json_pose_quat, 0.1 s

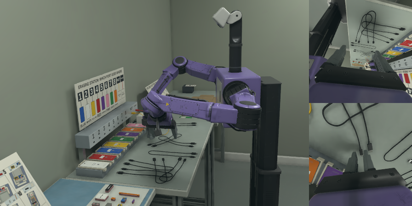R 513 -154 54, 0 -1 -100, -56 83 0, 21. L 397 330 241, -12 -56 -82, 98 -21 0, 84. Base. Camera 316 1574 691, 9 -97 -24, -100 -8 -5
{"right": {"position": [0.513, -0.154, 0.054], "rotation": [0.003, 0.295, -0.956, 0.003], "gripper": 0.021}, "left": {"position": [0.397, 0.330, 0.241], "rotation": [0.189, 0.743, 0.598, -0.235], "gripper": 0.084}, "base": [0.000, 0.000, 0.000]}

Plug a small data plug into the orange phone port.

{"right": {"position": [0.514, -0.153, 0.023], "rotation": [0.001, 0.299, -0.954, 0.003]}, "left": {"position": [0.398, 0.330, 0.241]}}
